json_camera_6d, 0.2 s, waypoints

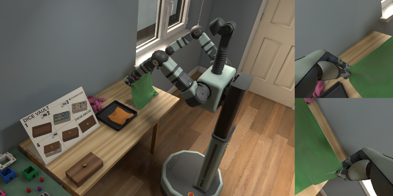R 25 -203 1904, -3 73 68, -89 -33 31, 0, tips 12 37 105, 19 42 106, 2 40 106, -10 38 102. L -117 -97 1747, 14 58 80, 78 44 -45, 0, tips 12 -40 104, 22 -43 106, 2 -39 105, -8 -36 47. Base. Camera 1194, 8 -78 -62
{"right": {"position": [0.025, -0.203, 1.904], "rotation": [-0.450, 0.599, -0.662, -0.893, -0.326, 0.312], "gripper": 0.000, "thumb": [0.012, 0.037, 0.105], "index": [0.019, 0.042, 0.106], "middle": [0.002, 0.040, 0.106], "ring": [-0.010, 0.038, 0.102]}, "left": {"position": [-0.117, -0.097, 1.747], "rotation": [0.616, -0.684, 0.390, 0.776, 0.441, -0.452], "gripper": 0.000, "thumb": [0.012, -0.040, 0.104], "index": [0.022, -0.043, 0.106], "middle": [0.002, -0.039, 0.105], "ring": [-0.008, -0.036, 0.047]}, "base": [0.000, 0.000, 0.000]}

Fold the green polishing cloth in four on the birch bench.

{"right": {"position": [0.014, -0.198, 1.916], "rotation": [-0.450, 0.593, -0.668, -0.893, -0.326, 0.312], "gripper": 0.000, "thumb": [0.014, 0.052, 0.098], "index": [0.017, 0.033, 0.102], "middle": [0.004, 0.034, 0.103], "ring": [-0.010, 0.039, 0.102]}, "left": {"position": [-0.128, -0.093, 1.759], "rotation": [0.616, -0.685, 0.389, 0.776, 0.441, -0.451], "gripper": 0.000, "thumb": [0.014, -0.055, 0.099], "index": [0.017, -0.032, 0.102], "middle": [0.004, -0.033, 0.101], "ring": [-0.008, -0.035, 0.048]}, "base": [0.000, 0.000, 0.000]}
